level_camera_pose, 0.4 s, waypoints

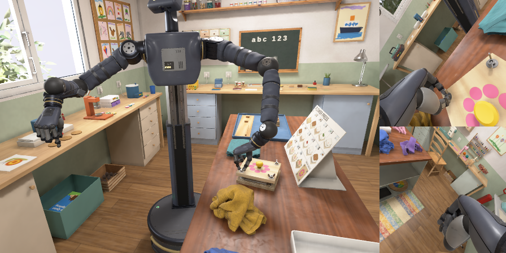R -502 335 805, -1 100 0, 6 0 -100, 0, tips 21 44 80, 17 48 125, 6 43 74, -10 40 66, -22 39 60. L 212 556 961, -7 99 -13, 88 0 -48, 1, tips 17 -36 124, 16 -58 125, 7 -45 63, -10 -43 56, -22 -41 51. Base. Camera 629, -2 34 94, 100 5 0
R375584451499600500506500400000t500500500i500500500m500500500r500500500l500500500 L553639490493599487588500452001t500500500i500500500m500500500r500500500l500500500 B500500500

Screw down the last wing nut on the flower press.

R375584451500600500508500400000r500499501 L553638490499598482599499490000t500501500i500499500m500501501l501500501
